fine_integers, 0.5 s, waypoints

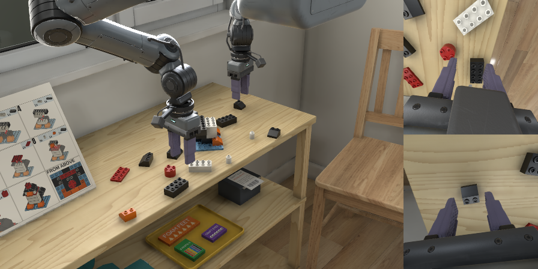R 399 -259 57, 0 1 -100, -15 99 1, 46. L 211 199 81, 0 1 -100, -100 4 0, 46. Base. Camera -604 937 719, 63 -62 -47, -72 -70 -3
39922,-25860,5699,-2437,31288,110,4642,21126,19898,8105,-21682,22636,56,4643,0,0,0

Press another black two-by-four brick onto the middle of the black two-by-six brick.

39942,-25912,5705,-2436,31292,95,4642,18935,24528,5628,-23605,20717,78,4643,-52,-11,0
